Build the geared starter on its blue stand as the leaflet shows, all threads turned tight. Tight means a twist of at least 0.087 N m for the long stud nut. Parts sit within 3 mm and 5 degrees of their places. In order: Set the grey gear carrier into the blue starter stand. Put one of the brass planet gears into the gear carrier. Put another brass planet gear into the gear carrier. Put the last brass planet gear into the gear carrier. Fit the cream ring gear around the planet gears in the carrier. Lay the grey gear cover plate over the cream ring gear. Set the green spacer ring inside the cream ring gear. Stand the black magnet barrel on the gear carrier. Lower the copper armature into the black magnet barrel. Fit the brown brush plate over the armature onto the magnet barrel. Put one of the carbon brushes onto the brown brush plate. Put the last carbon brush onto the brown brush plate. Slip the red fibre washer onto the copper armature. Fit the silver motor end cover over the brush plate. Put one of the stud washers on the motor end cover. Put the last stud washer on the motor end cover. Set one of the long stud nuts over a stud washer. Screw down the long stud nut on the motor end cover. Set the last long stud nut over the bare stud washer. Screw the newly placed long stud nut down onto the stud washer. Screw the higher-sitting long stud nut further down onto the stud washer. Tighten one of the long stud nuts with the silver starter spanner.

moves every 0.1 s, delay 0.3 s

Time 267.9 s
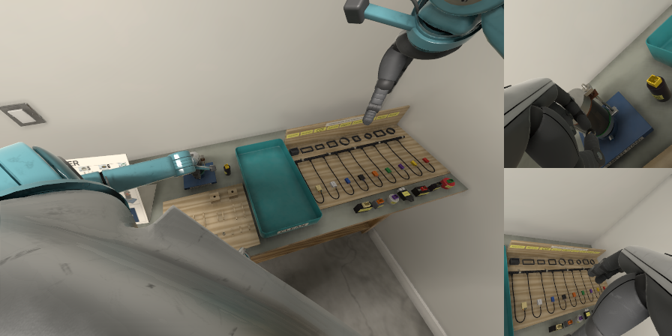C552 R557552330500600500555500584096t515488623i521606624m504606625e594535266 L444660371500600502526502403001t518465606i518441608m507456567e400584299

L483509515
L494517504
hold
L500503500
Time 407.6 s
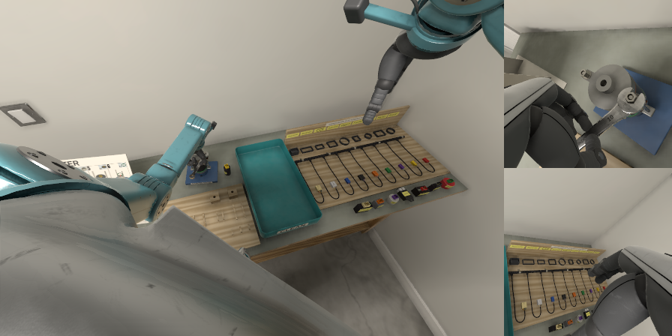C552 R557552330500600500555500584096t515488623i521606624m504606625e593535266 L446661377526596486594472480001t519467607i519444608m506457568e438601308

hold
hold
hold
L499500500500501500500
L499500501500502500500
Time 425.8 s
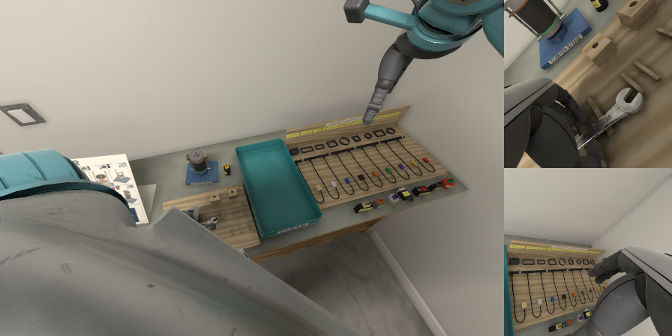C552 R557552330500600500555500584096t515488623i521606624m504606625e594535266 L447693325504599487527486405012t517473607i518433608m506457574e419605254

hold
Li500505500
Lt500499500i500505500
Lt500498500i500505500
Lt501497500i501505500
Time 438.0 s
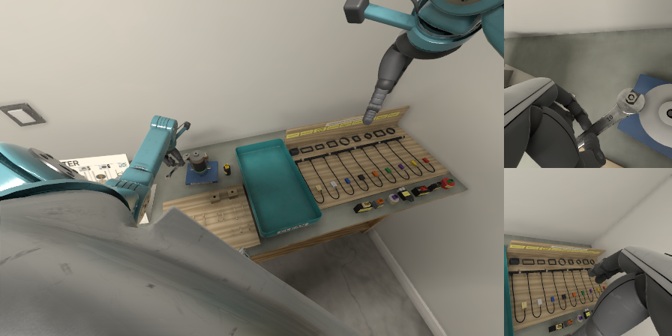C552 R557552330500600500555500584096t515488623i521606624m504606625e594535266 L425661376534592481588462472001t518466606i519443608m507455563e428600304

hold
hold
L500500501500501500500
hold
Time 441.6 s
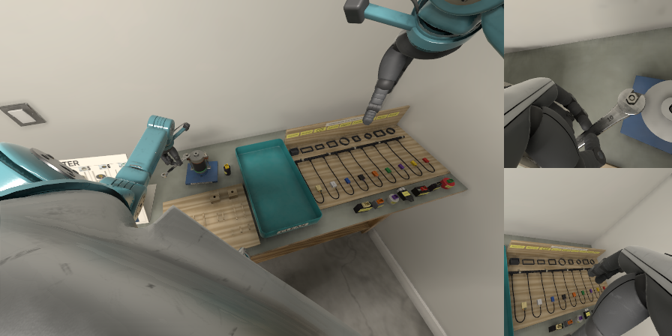C552 R557552330500600500555500584096t515488623i521606624m504606625e594535266 L423661377532592477584462461001t518466606i519443608m507455563e426599304

L499500502500501500500
L499499502500501500500
L500499502500501500500
L500500501500501500500
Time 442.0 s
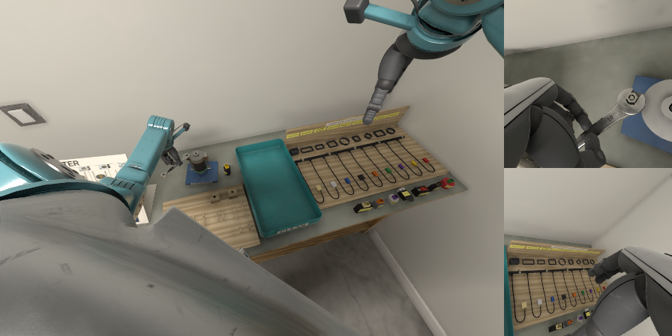C552 R557552330500600500555500584096t515488623i521606624m504606625e594535266 L422661377531592477583462460001t519466606i519443608m507455563e426599304

hold
L499500501500501500500
hold
L499499502500501500500
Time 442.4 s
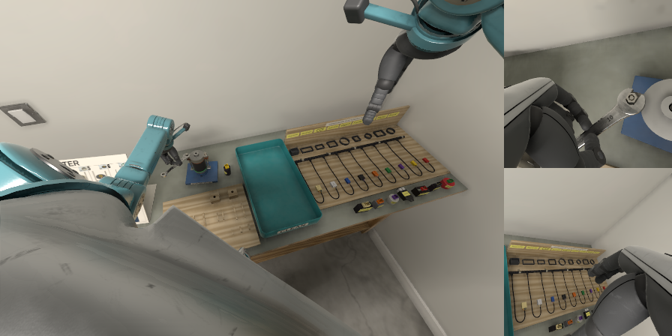C552 R557552330500600500555500584096t515488623i521606624m504606625e594535266 L422661377531592476583462459001t518466606i519443608m507455563e426599305

hold
L500500502500501500500
L500500501
L499500501500501500500
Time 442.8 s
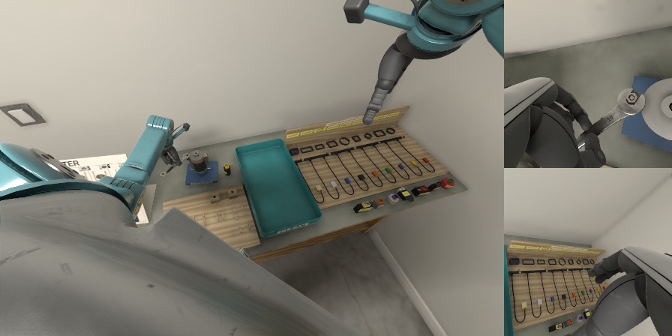C552 R557552330500600500555500584096t515488623i521606624m504606625e594535266 L422661377530592476582462457001t518466606i519443608m507455563e425599305

hold
L499500502500501500500
hold
L500499502500501499500
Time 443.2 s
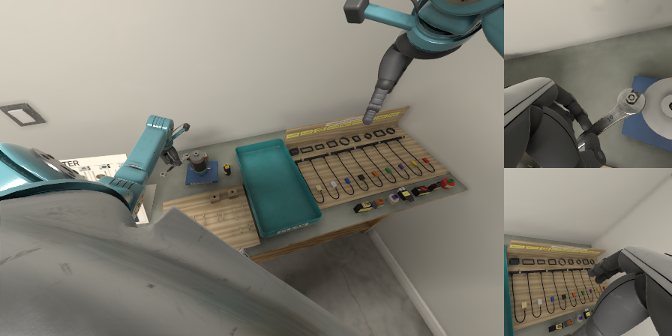C552 R557552330500600500555500584096t515488623i521606624m504606625e594535266 L422661377530592476581462456001t519466606i519443608m507455563e425599305

L500499501500501499500
L500500501500501500500
L499500501500501500500
L499500502500501500500
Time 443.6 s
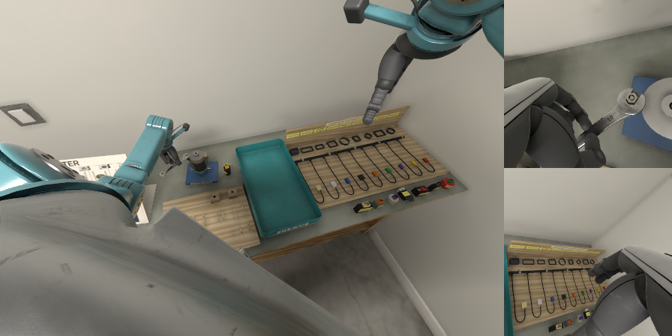C552 R557552330500600500555500584096t515488623i521606624m504606625e594535266 L422660377530592475581461455001t518466606i519443608m507455563e425599305

L499500502500501500500
L500500501500501500500
L500500501500501500500
L500500501500501500500
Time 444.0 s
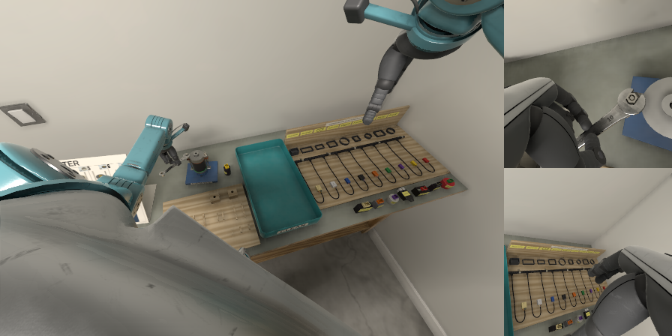C552 R557552330500600500555500584096t515488623i521606624m504606625e594535266 L421661377530592475580461454001t518466606i519443608m507455563e425598305

L500500501500501500500
L500500501500501500500
L499500501500501500500
L499500501500501500500
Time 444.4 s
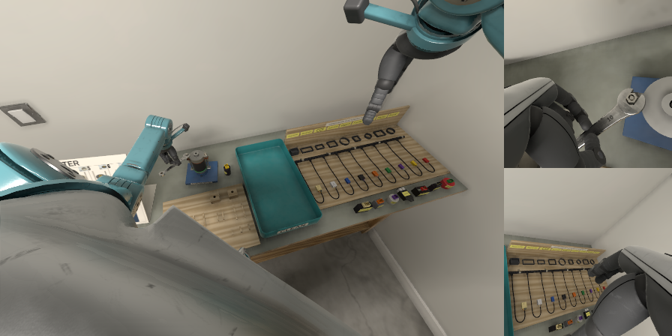C552 R557552330500600500555500584096t515488623i521606624m504606625e594535266 L421661377529592474579462453001t518466606i519443608m507455563e424598305

L500500501500501500500
L500500501
L500500501500501500500
L500500502
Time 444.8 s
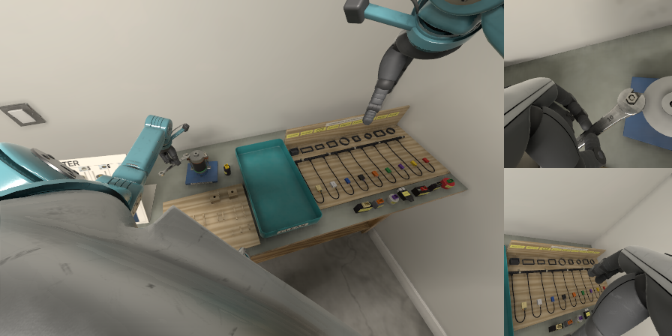C552 R557552330500600500555500584096t515488623i521606624m504606625e594535266 L421661377529592474579462452001t519466606i519443608m507455563e424598305

L500500502499501500500
hold
L500500501500501500500
hold
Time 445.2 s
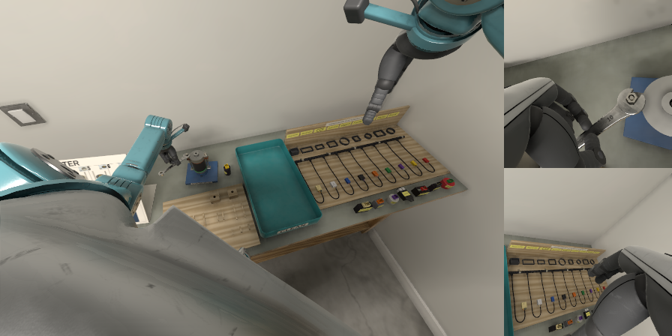C552 R557552330500600500555500584096t515488623i521606624m504606625e594535266 L421661378529592474578462451001t518466606i519443608m507455563e424598305

L499500502500502500500
hold
hold
L500499501500501500500
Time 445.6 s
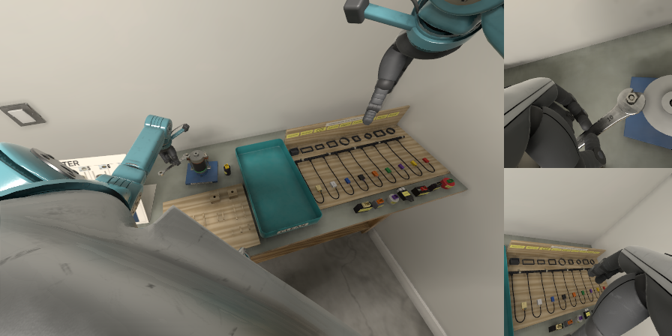C552 R557552330500600500555500584096t515488623i521606624m504606625e594535266 L421661378528592473578462450001t519466606i519443608m507455563e424598305

hold
L500500502500501500500
hold
L500500502500501500500
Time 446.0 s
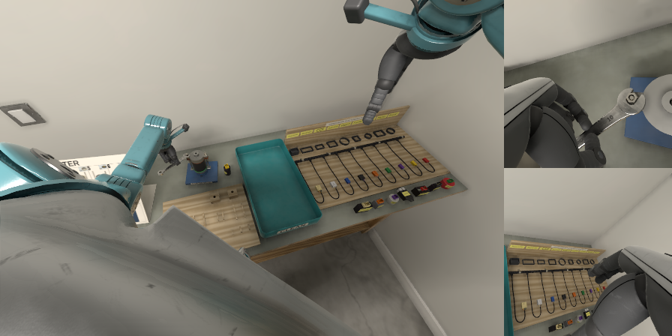C552 R557552330500600500555500584096t515488623i521606624m504606625e594535266 L420660378528592472577462448001t519466606i519443608m507455563e424598305

hold
L500500502500501500500
hold
L500500500
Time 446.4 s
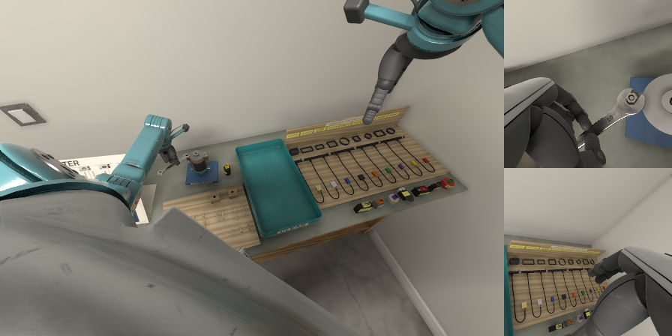C552 R557552330500600500555500584096t515488623i521606624m504606625e594535266 L420661378527592472576462447001t518466606i519443608m507455563e424598306

hold
hold
hold
hold
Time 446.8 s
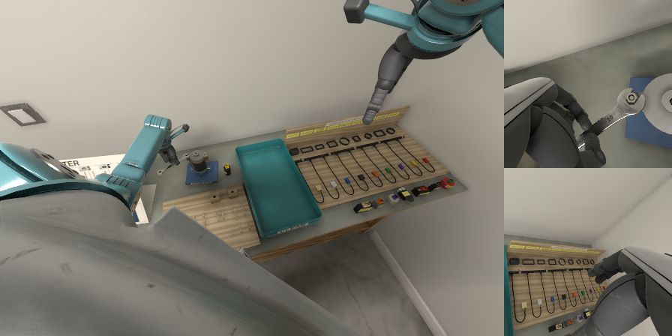C552 R557552330500600500555500584096t515488623i521606624m504606625e594535266 L420661378527592472576462447001t519466606i519443608m507455563e423598305

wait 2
L500499502500502499500
L500499502500503499500
L499499503500503500500
L499500503500503500500
L499500503500503500500
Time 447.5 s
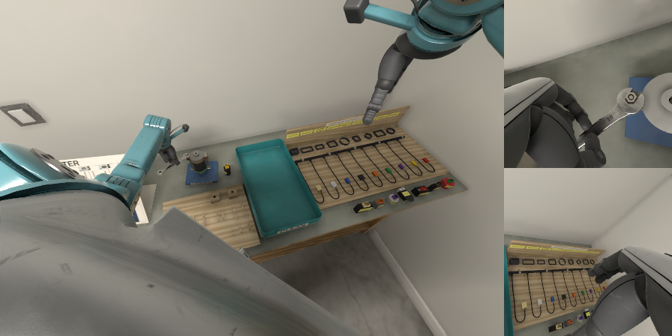C552 R557552330500600500555500584096t515488623i521606624m504606625e594535266 L420660378527592471574461446001t519466606i519443608m507455563e423597305

L499500503500503500500
L499500503500503500500
L500500503501503499500
L500500503501503499500
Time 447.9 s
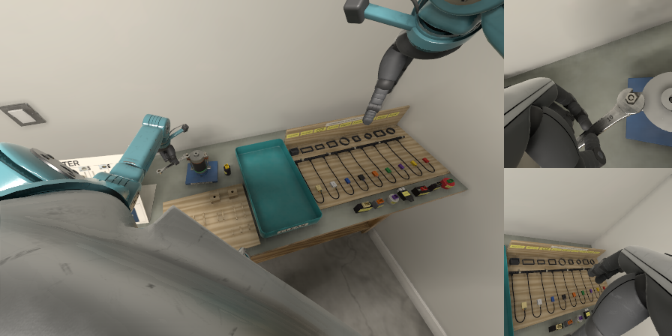C552 R557552330500600500555500584096t515488623i521606624m504606625e594535266 L420660379526592470572461443001t518466606i519443608m507455563e423597306

L500500500500500500500
L501500500
hold
hold
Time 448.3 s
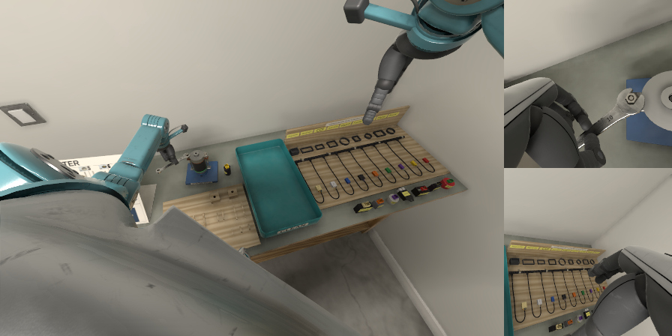C552 R557552330500600500555500584096t515488623i521606624m504606625e594535266 L419661379525592470570461440001t518466606i519443608m507455563e422597306

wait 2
L501500501500501500500
L501500502500502500500
L500500502500503500500
L499500502500503500500
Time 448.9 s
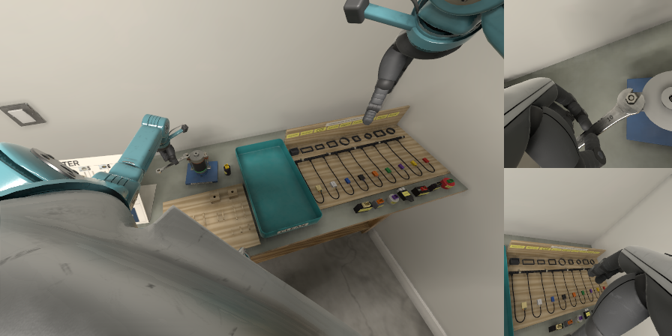C552 R557552330500600500555500584096t515488623i521606624m504606625e594535266 L419661379525592470571461441001t518466606i519443608m507455563e422597306

L499500503500503500500
L499499503500503500500
L499499503500503500500
L499500503500503500500
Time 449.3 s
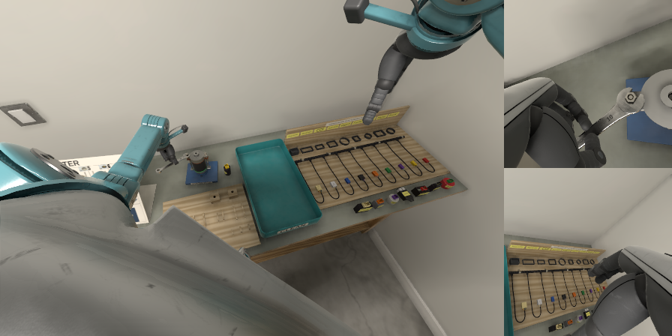C552 R557552330500600500555500584096t515488623i521606624m504606625e594535266 L419661379524592469568461438001t519466606i519443608m507455563e422596306

L500500503500503500500
L500500502500503500500
L500500502500504500500
L499500503500504500500
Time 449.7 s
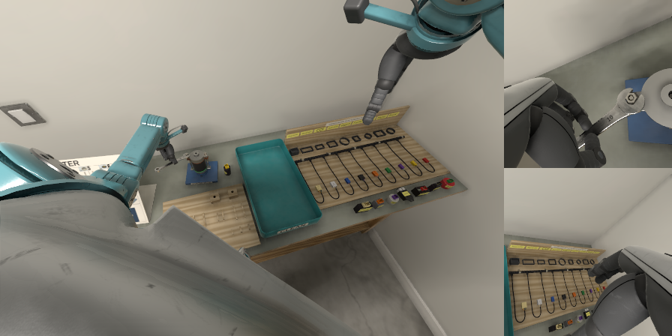C552 R557552330500600500555500584096t515488623i521606624m504606625e594535266 L418661380523592468566461435001t518466606i519443608m507455563e422596307

L499500503500503500500
L500500503500503500500
L500500502500503500500
L500500502500503500500
